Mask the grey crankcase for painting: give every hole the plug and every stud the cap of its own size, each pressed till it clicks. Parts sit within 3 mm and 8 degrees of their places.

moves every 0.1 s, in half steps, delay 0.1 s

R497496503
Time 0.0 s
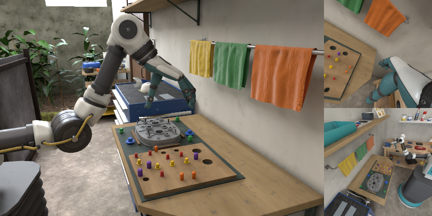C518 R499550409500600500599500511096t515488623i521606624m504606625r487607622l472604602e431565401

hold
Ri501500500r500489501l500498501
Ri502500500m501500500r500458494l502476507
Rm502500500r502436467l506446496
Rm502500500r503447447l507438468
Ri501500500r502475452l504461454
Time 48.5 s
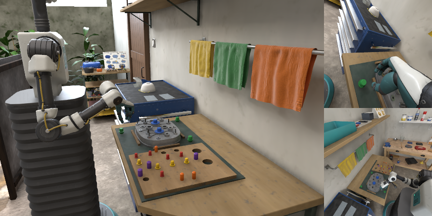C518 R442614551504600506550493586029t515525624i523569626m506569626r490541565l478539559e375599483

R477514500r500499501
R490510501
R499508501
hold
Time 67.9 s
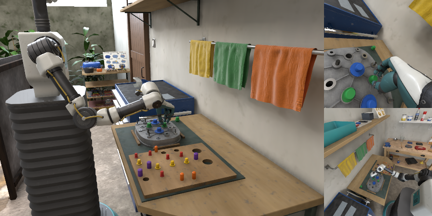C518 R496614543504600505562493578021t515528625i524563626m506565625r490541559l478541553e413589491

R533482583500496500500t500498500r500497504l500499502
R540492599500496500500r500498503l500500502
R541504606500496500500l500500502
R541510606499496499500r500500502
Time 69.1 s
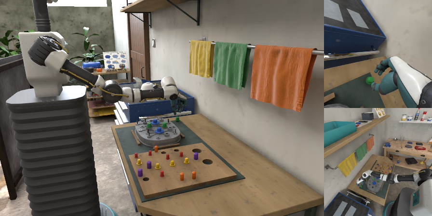C518 R516617590504600506555493583029t515524625i524568626m506569625r491540565l478539559e434569529

hold
hold
hold
R497510500
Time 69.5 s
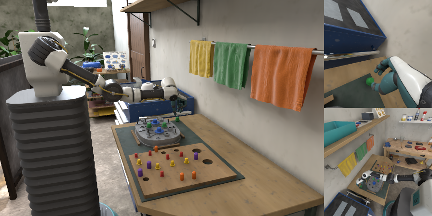C518 R516618591504600506555493583029t515524625i524568626m506569625r491540566l478539559e434568529

R497522500
R497528500
R499526501
R499522501
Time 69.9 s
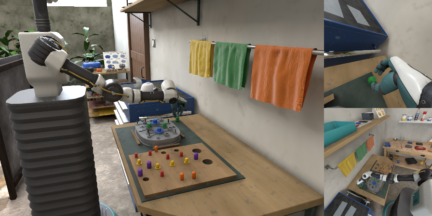C518 R516622590504600506555493583029t515524625i524568626m506569625r491540566l478539559e434568529

R497514500t500507500i500494500m500495500
R496508501
R496504501t500507500i500494500m500495500
Rt500506500i500494500m500495500
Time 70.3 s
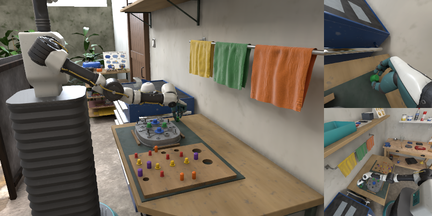C518 R516627590504600506556493583021t515529625i524564626m506565625r491540566l478539559e435567530

Rt500506500i500494500m500495500
Rt500501499i499499499m500495499
R497498500t500506498i499497499m500498499
Rt501511496i499496498m500497498r499500498l501500498
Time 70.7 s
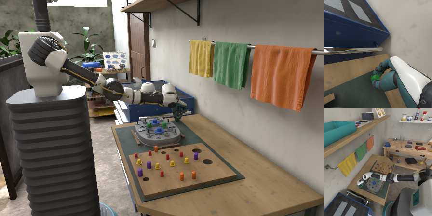C518 R516627590504600506556493583015t515531626i525560626m506562626r491540566l478539559e435567530

R497496500t501514496i499494498m500497498r499500497
R497486500500498500500t501511497i499495498l501500497
R494476500500496500500r500500497
R480466492500494500500r500500497l501500498
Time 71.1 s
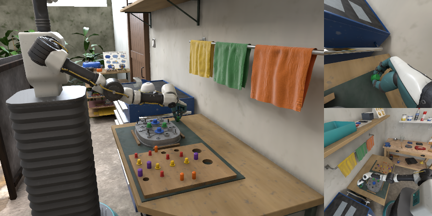C518 R516626590504600506555493583014t515533624i524561625m506562625r490540563l479539557e435567530

R462464482500494500500l501500498
R445462470500494500500t501511497i499494498r500500497l500500498
R433462465499492501500t501512496m500495498l500500498
R424460458499492501500t501513496i499493498r500501497l500500498
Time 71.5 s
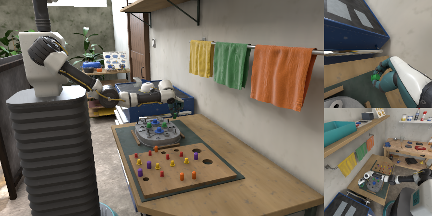C518 R510620587504600506552492585014t515533624i524561625m506562625r490540560l479539555e428576526

R419460454500490500500l500501498
R415462452500490500500r500501498
R416466454499490501500m500494498r500501499l500501499
R422474456499492501500
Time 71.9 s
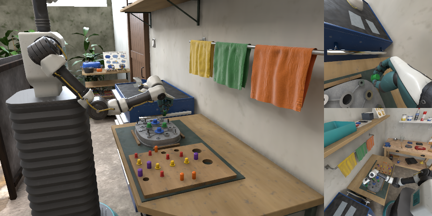C518 R494612577504600506546492588013t515533624i525561625m506562625r490541557l478540552e416588519

R435484463500492503500
R452492475500494503500r500501499l500501499
R466496483499494501500
R480500492500496500500
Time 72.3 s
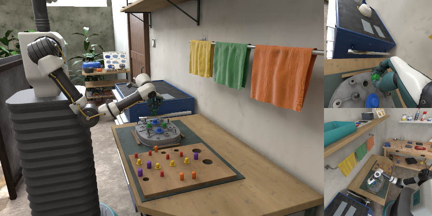C518 R480609569503600506541493591013t515533624i525561625m506562625r490542557l478541552e408593511

R492504497
R497504500
R499502501
R499500501
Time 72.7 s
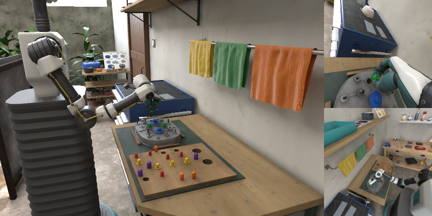C518 R478610567503600507540493591013t515533624i525561625m506562625r490542556l478542551e406594509

hold
hold
R497510500
R496522499
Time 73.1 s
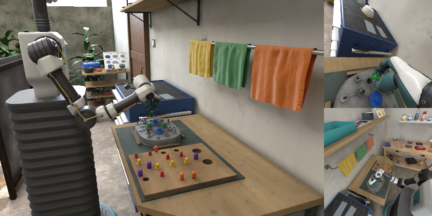C518 R478611567503600506540493591013t515533624i525561625m506562625r490542556l478542551e406595509

R496526499
R497520500
R499516501
R499512501
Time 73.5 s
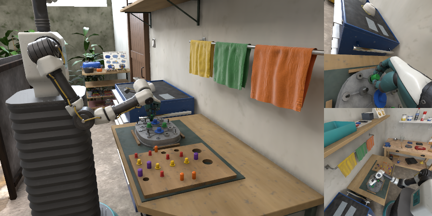C518 R478616567503600506540493591013t515533624i525561625m506562625r490542556l478542551e404596509

R497510503
R497508503
hold
hold
